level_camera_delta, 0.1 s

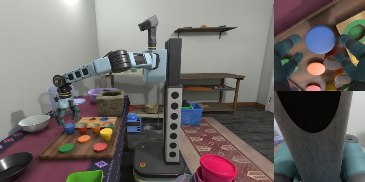R -336 30 1457, -96 5 -26, -26 0 97, 0, tips 19 12 115, 19 -17 84, -19 -20 80, -19 10 103. L -372 318 693, 0 100 0, 48 0 88, 60, tips 19 38 131, 19 -38 131, -19 -38 131, -19 38 131. Base. Camera 1106, 0 22 97, 100 2 0

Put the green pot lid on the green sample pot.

R500498499501500497500t500512490i500496501m500497504r500508489 L510488475500518500500r500501500 B500500500
